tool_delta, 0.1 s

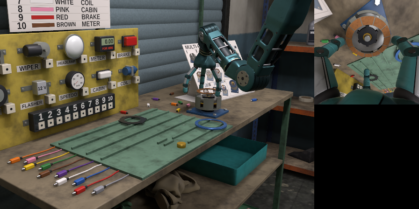R 187 312 1396, -9 100 -4, -12 -5 -99, 125, tips 0 -66 152, 64 37 152, -64 37 153. Base. Camera 414, 0 26 97, 100 -1 0

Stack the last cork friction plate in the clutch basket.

R501498502499499503485t500505500i494496501m500501500
